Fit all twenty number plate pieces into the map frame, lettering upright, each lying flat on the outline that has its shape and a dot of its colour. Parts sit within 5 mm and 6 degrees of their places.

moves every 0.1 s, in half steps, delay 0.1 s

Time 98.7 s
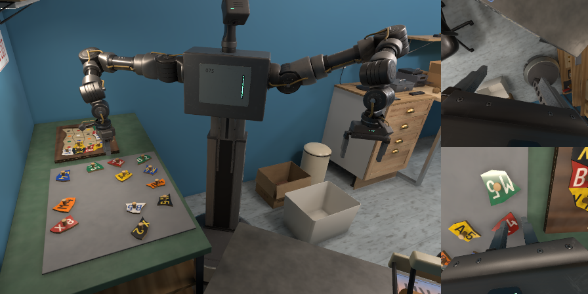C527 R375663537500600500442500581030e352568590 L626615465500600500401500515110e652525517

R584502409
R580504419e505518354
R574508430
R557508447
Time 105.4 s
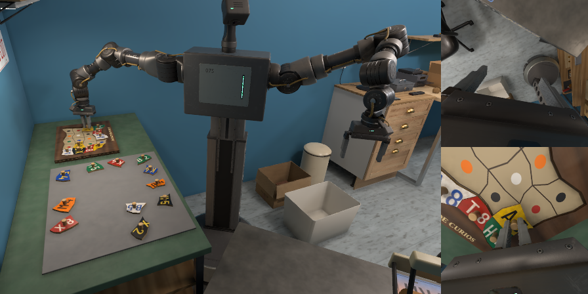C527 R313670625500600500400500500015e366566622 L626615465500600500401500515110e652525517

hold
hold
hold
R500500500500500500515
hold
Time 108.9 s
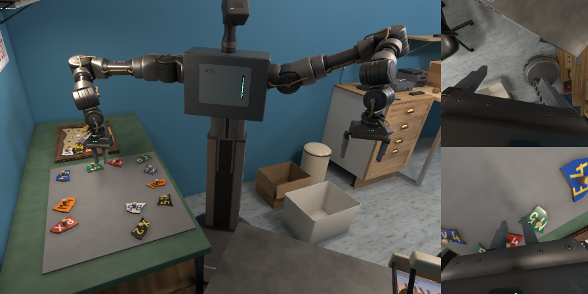C527 R377662515500600500400500500030e349572568 L626615465500600500401500515110e652525517

R611502415e528508351
R614500418e542488345
R617498421e560472338
R617498427e572476349
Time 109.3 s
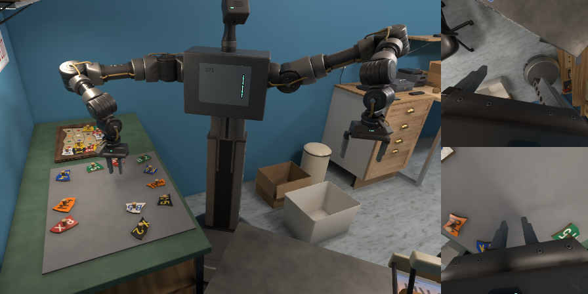C527 R399663498500600500400500500030e354573537 L626615465500600500401500515110e652524517

R621498431e582492362
R622498435e592488372
R621500439e603486380
R620502444e606488394
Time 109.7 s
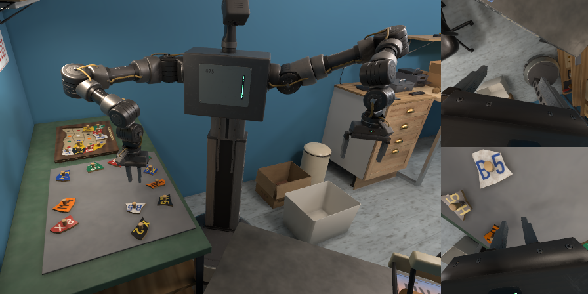C527 R424663484500600500400500500030e370569508 L626615465500600500401500515110e652525517

R611506452
R599508459
R576508471
R558510478
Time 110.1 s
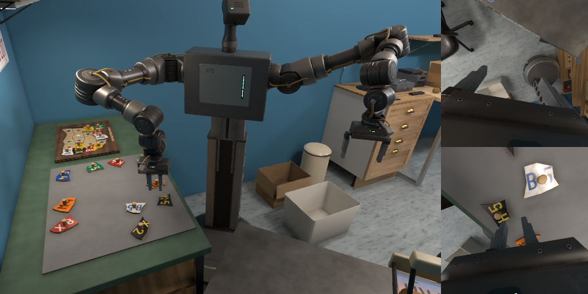C527 R445664474500600500400500500030e390569489 L626615465500600500401500515110e652525517

R537510488
R520508494
R508502497
hold
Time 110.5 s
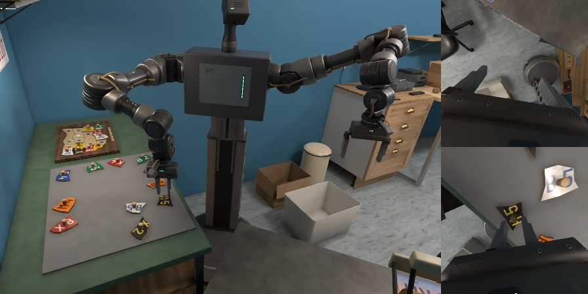C527 R452666472500600500400500500030e399571484 L626615465500600500401500515110e652525517

hold
hold
R499514499
R499526499
R497534500
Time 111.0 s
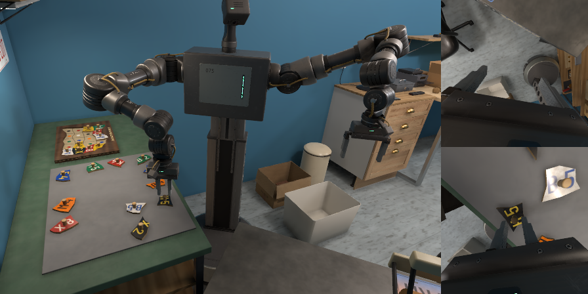C527 R452667471500600500400500500030e399571484 L626615465500600500401500515110e652525517

R499532501500500500480
R500522500
R500510500
R500502500
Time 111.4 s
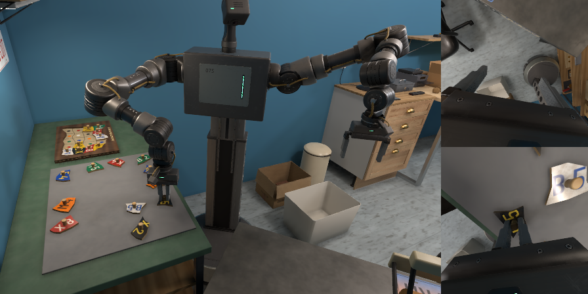C527 R452672471500600500400500500015e399576484 L626615465500600500401500515110e652525517

hold
R500502500500500500495
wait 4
R500488500
R499472501
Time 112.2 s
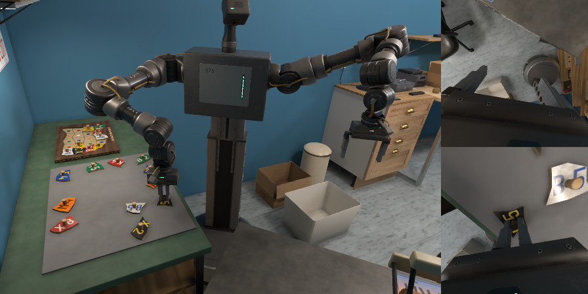C527 R452672471500600500400500500015e399576484 L626615465500600500401500515110e652525517

R494454503500502500500e494458500
R487448504500506500500e487458504
R473452510500512500500e472464514 Le501500501
R456464516500518500500
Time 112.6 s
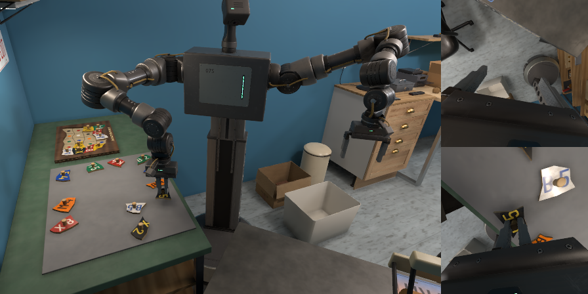C527 R449662472500600499400500504015e396568485 L626615465500600500401500515110e652525517

R431480525500530500500
R411490533500538500500
R394496542500546500500
R385498549500552500500
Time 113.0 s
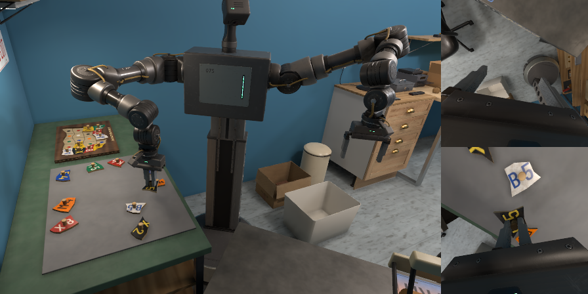C527 R436660477500600499403500525015e385566493 L626615465500600500401500515110e652525517

R379500558501556501500e401496604 Le500500500
R378500565501558501500e408494614
R379500566500558500500e415496627
R381500571500558500500
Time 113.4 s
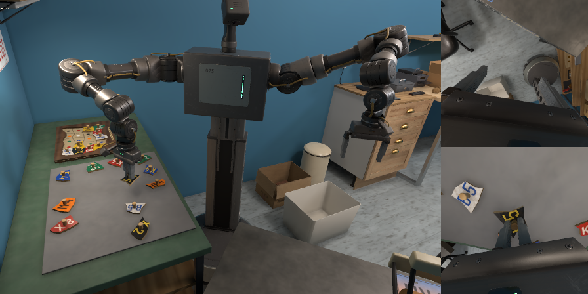C527 R412659489500600500420500560015e366566513 L626615465500600500401500515110e652525517

R385500575500556500500
R385498580501558501500
R388500583501558501500
R391500586501558501500
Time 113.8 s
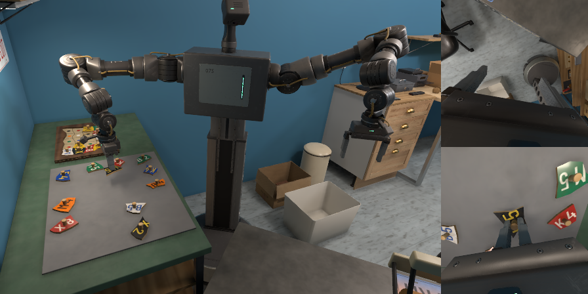C527 R385659507500600500455500589015e351568551 L626615465500600500401500515110e652525517

R396500589500556500500
R399500594500558500500
R403500599500558500500
R408500603501558501500
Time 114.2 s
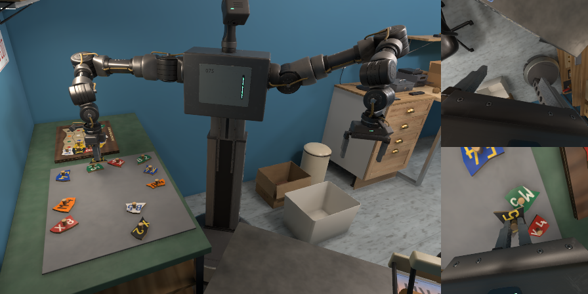C527 R367659524500600500489500599015e349570574 L626615465500600500401500515110e652525517

R412500604501556501500e525494617 Le500498500
R415502607501556501500e528470603 Le500498500
R416500611501558501500e531460592
R421498613500558503500
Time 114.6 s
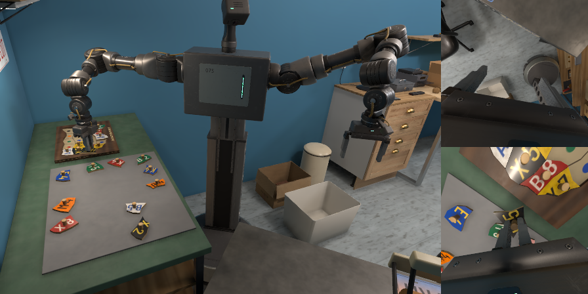C527 R350660545500600500529500596015e354568598 L626615465500600500401500515110e652525517

R426498615499558501500
R431500620500558500500
R436500622501556501500e538494567
R439500622501556501500e536500560
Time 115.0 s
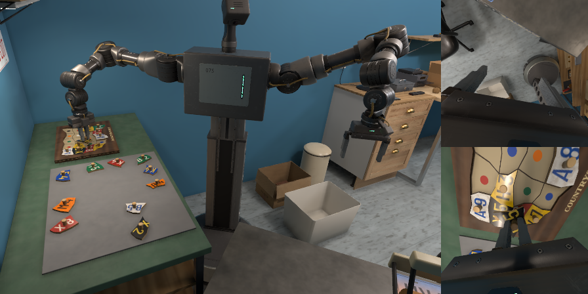C527 R335659569500600500564500576015e362563614 L626615466500600500401500515110e652525517

R443500624500556500500e533502549
R450500619500554500500e527500538
R456500611501550501500e522500529
R463504598501544501500e516504524
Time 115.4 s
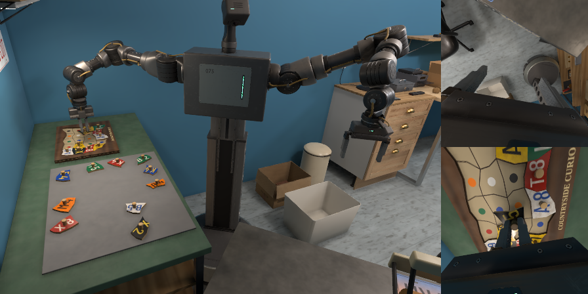C527 R324659594500600500589500546015e368563625 L626615465500600500401500515110e652525517

R474514578501534501500
R481522560501526501500
R488530535501516501500
R493532521500510500500
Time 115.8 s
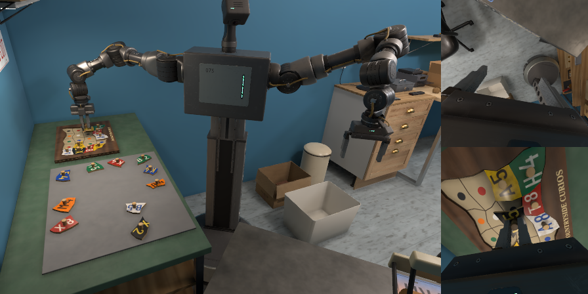C527 R320663609500600500597500525015e371565628 L626615465500600500401500515110e652525517

R497528509
R499522501
hold
hold
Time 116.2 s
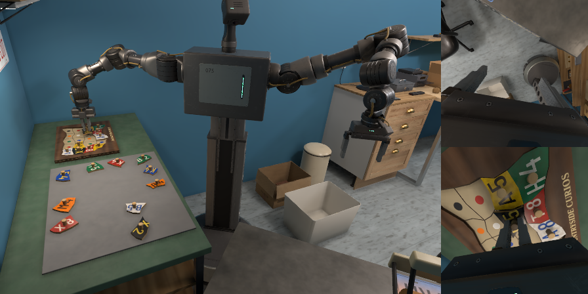C527 R319668611500600500598500522015e370569627 L626615465500600500401500515110e652525517

R501500499
hold
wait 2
R500504500
R500508500
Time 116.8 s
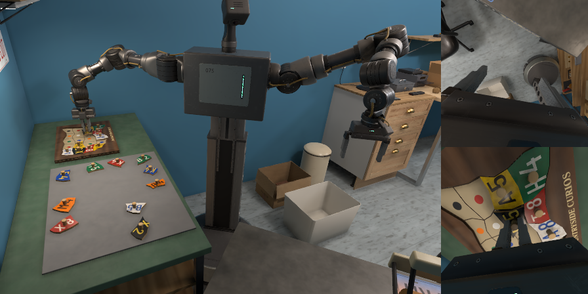C527 R319668611500600500598500522015e370569627 L626615465500600500401500515110e652525517

R501512501
R503512503
R503510506
hold
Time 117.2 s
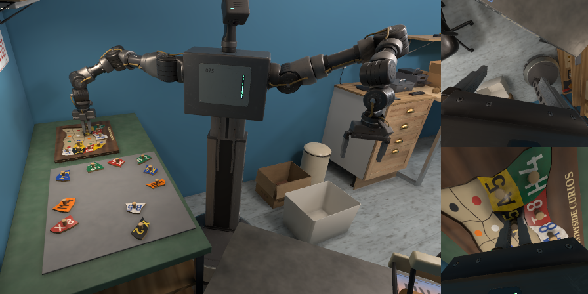C527 R319671611500600500598500522015e370570626 L626615465500600500401500515110e652525517

hold
hold
hold
R500502500500500500515
hold
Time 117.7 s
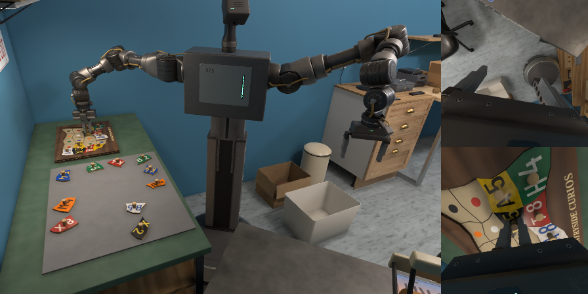C527 R319671611500600500598500522019e370570627 L626615465500600500401500515110e652525517

hold
hold
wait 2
R500490500
R500480500
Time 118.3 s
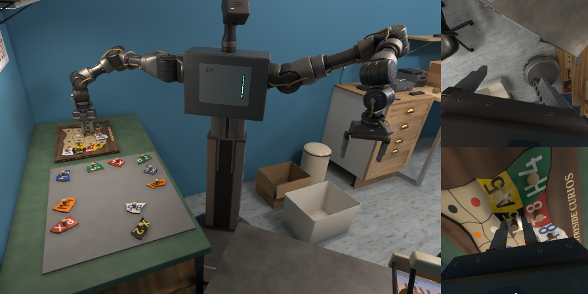C527 R319671611500600500598500522030e370570627 L626615465500600500401500515110e652525517

R501470496
R504466487
R508468472500498500500
R514476455500496500500
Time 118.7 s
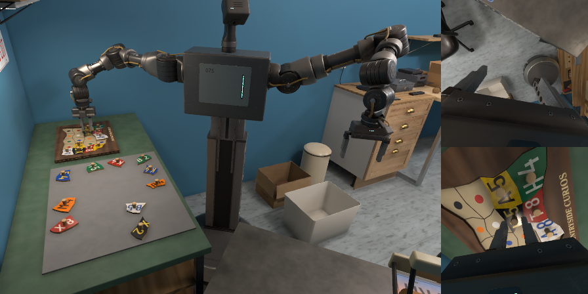C527 R320665610500600500598500522030e371566628 L626615465500600500401500515110e652525517

R520486433500496500500
R525494412500494500500e487506485
R530498392501492499500e478514471 Le500498500
R534500379501492499500
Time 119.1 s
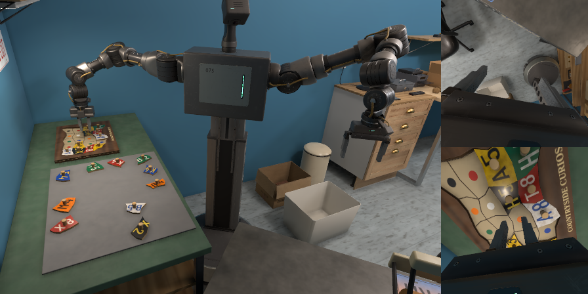C527 R323662598500600500597500525030e370566626 L626615466500600500401500515110e652525517

R537500371500492500500
R537498368500492500500
R538500367499490499500e455494423
R538500367499490499500e457494413
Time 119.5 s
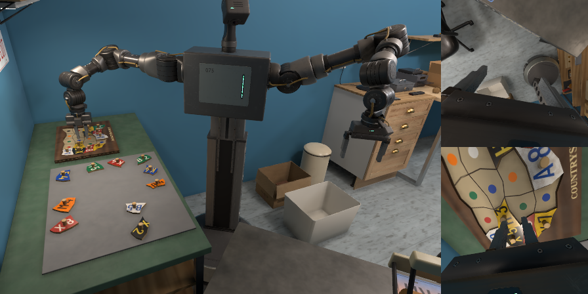C527 R330662573499600501595500530030e363568616 L626615465500600500401500515110e652524517

R540502368499492499500e461504408
R537500368500492500500e464512400
R537500368500492500500
R537498368500490500500
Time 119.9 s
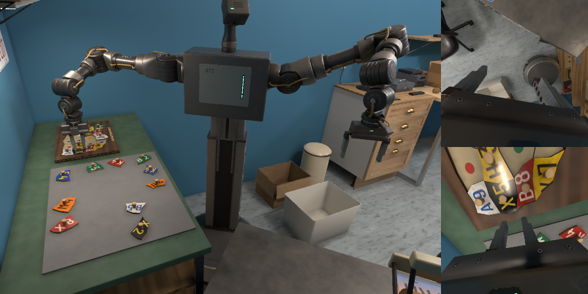C527 R338662542500600500593500537030e352569592 L626615465500600500401500515110e652524517

R538500369500490500500
R538500369500492500500
R538500369499492499500
R537500368499492499500e501502373
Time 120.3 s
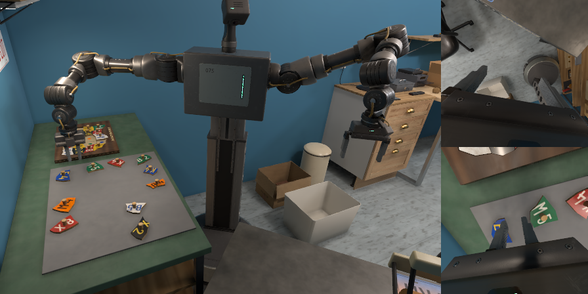C527 R345662519500600501591500542030e349570573 L626615465500600500401500515110e652525517

R537500368500490500500
R537498368499490501500
R538500372500492500500
R535500378500492500500
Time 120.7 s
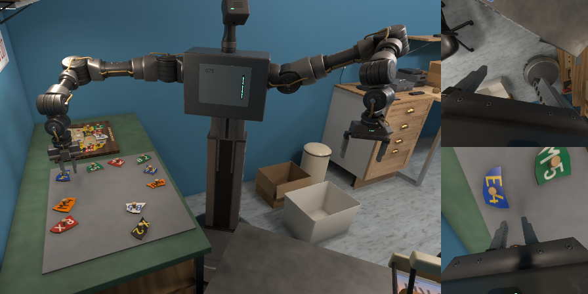C527 R352662492500600500588500548030e351570547 L626615465500600500401500515110e652525517

R533504387500492500500
R529508399499494501500
R522510421499496501500
R516510440499496501500
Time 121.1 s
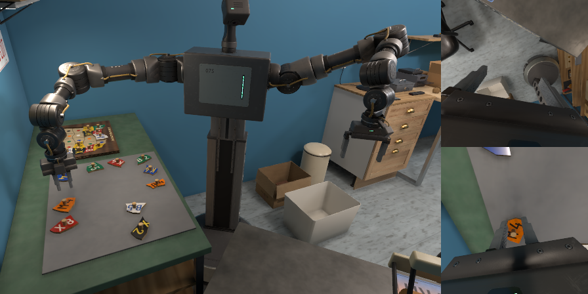C527 R358663468500600501585499552030e360572524 L626615465500600500401500515110e652525517

R511510463
R505508480
hold
R500500497
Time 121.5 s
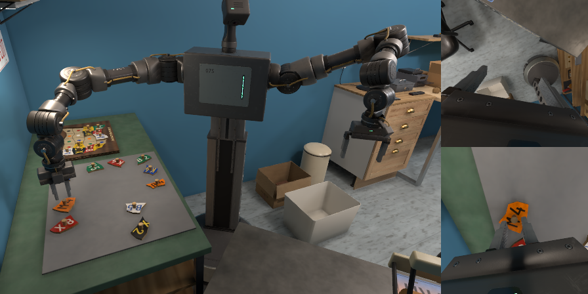C527 R361665460500600501584500554030e365574515 L626615465500600500401500515110e652525517

hold
hold
R500512500500498500500
R500526503
R500534503
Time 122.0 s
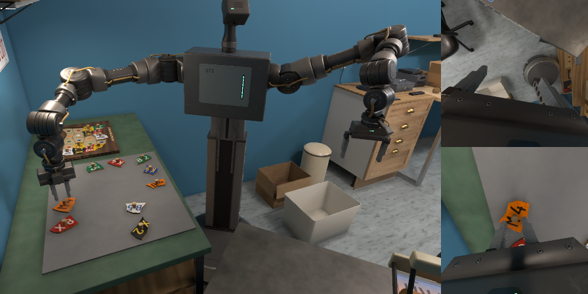C527 R361666459500600500584500554030e365574515 L626615465500600500401500515110e652525517

R499532501500500500480e506510494
R500520500
R500508500
R501502501
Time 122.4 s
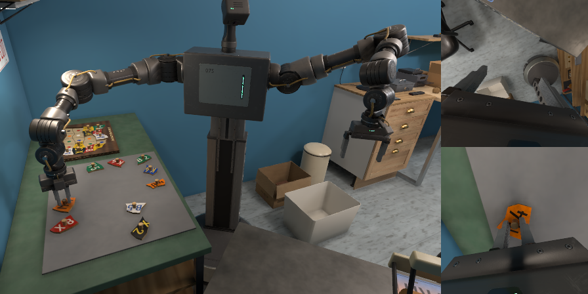C527 R361672459500600501584500554016e366577514 L626615465500600500401500515110e652525517

hold
R499502501
R497502500500500500495
hold
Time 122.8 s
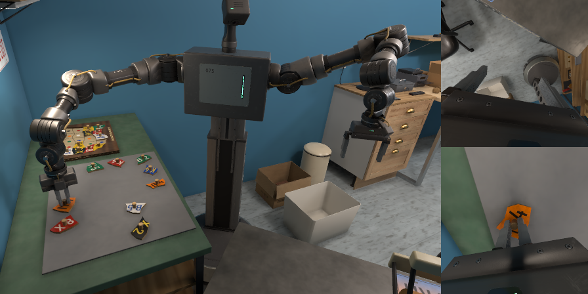C527 R361672459500600500584500555014e366577514 L626615465500600500401500515110e652525517

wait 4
R500488500
R499470501
R499452504
R497446514
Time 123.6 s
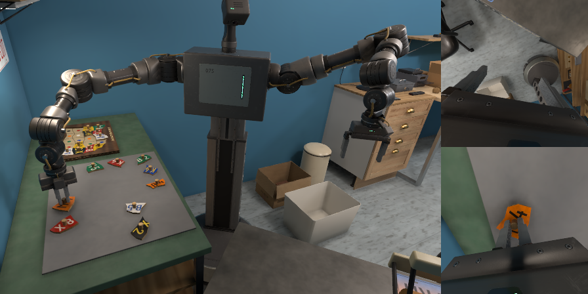C527 R361670459500600500584500555014e366575514 L626615465500600500401500515110e652525517

R495452528500498500500
R489464545500496500500e471470547
R482480567501492499500e465474561
R477490587501492499500e461480580
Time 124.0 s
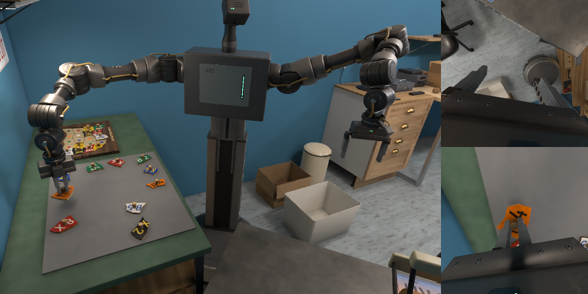C527 R359660466499600500583501556014e359568525 L626615465500600500401500515110e652525517

R471496606501490499500
R467498619500488500500
R467500628500486500500
R467500630500486500500
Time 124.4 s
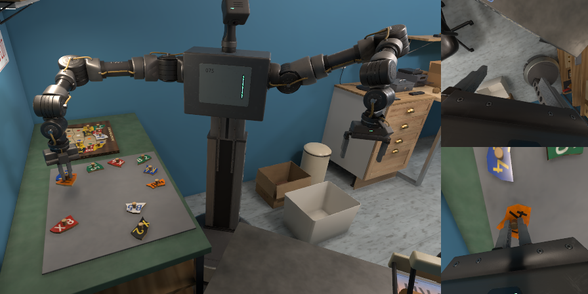C527 R354659485500600500579500561014e353567540 L626615465500600500401500515110e652525517

R466498629501488499500
R465500630501488499500
R467500630500486500500
R468500633500486500500
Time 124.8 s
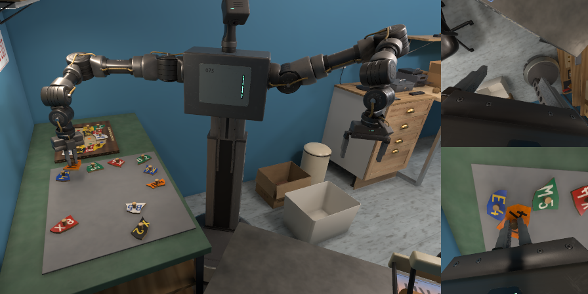C527 R347659514500600500572500569014e349569574 L626615465500600500401500515110e652525517

R467500630500488500500
R467502630501488499500
R466500629500486500500e529478607 Le499500499
R465498628500486500500
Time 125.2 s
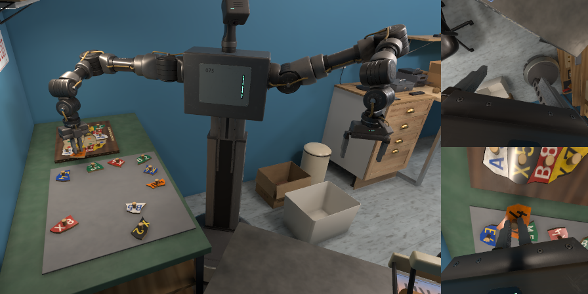C527 R341659541500600500565500576014e354568598 L626615466500600500401500515110e652525517

R465498630501488501500
R466500629500488500500
R467500628500488500500e543484582
R467500625500488500500e542486569
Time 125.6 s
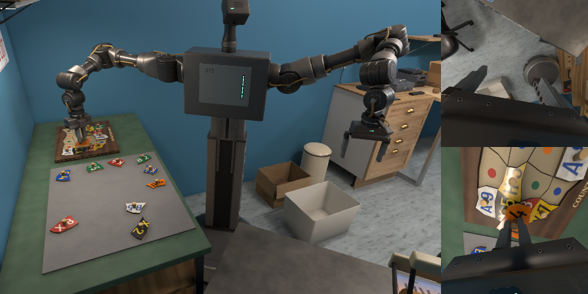C527 R334659567500600500558500581014e363563616 L626615465500600500401500515110e652524517

R470502613501488501500e536486555
R474504598501490501500e530490544
R480512578500492500500
R485522558500494500500
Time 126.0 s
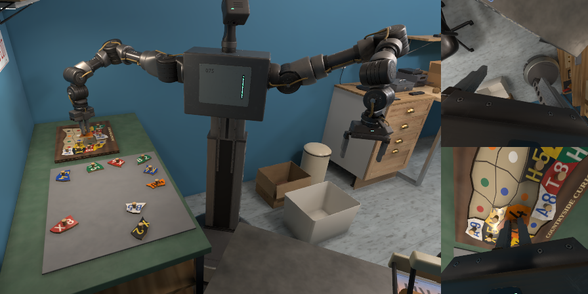C527 R329659587500600500552500585014e368562624 L626615466500600500401500515110e652525517

R490530535
R495534520
R497530509
R500522503
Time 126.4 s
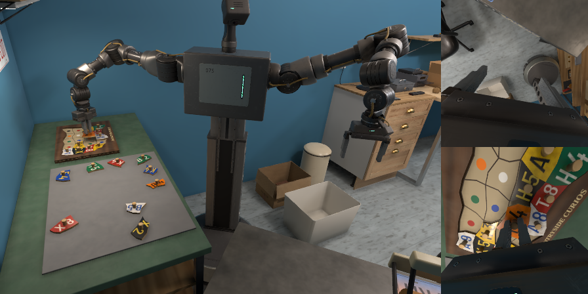C527 R327666596500600500550500587014e369564625 L626615465500600500401500515110e652525517

R500510500
hold
hold
hold
